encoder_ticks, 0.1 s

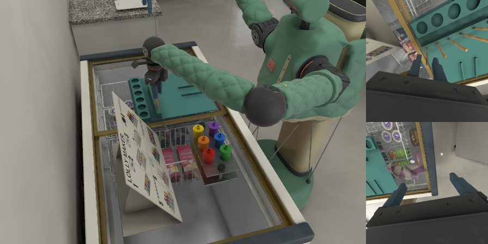R joints -11 117 24 104 119 -94 23, 632 -555 273, 0 0 -100, 0 -100 0, 110. L joints 113 29 -101 102 -71 86 -150, 736 9 133, 0 0 -100, -65 -76 0, 28. Torso joints 475. Base. Camera 967 1026 906, -24 -70 -67, -95 32 0
1928,3382,2318,3229,3398,981,2310,110,3330,2376,898,3206,1241,3026,339,28,475,0,0,2048

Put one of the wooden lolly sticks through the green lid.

1928,3383,2318,3229,3398,981,2310,110,3329,2376,897,3205,1241,3026,338,0,475,0,0,2048
